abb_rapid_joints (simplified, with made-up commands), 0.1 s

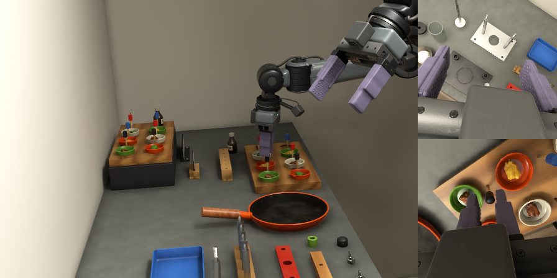R joints -4 1 10 94 -3 -84 21, 422 -331 94, 9 -5 -99, -47 -88 0, 23. L joints -2 1 17 137 4 -90 -2, 462 383 420, 67 22 -71, 31 -95 0, 94. Torso joints 630. Base. Camera 792 1320 673, -12 -95 -30, -99 15 -7
T_ROB_R: MoveAbsJ [-4.0,1.4,10.1,93.7,-2.6,-84.4,20.8], v10, fine, tool0;
T_ROB_R: g_MoveTo 23.0;
T_ROB_L: MoveAbsJ [-2.2,0.8,16.5,137.2,4.2,-90.2,-2.3], v10, fine, tool0;
T_ROB_L: g_MoveTo 94.0;
Set_torso [630.1];
Set_base [0.0,0.0,0.0];

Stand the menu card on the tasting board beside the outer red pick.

T_ROB_R: MoveAbsJ [-2.4,1.6,11.2,94.4,0.0,-87.4,23.5], v100, fine, tool0;
T_ROB_L: MoveAbsJ [-2.2,0.9,16.4,137.1,4.2,-90.2,-2.2], v10, fine, tool0;
Set_base [-0.1,0.0,0.0];
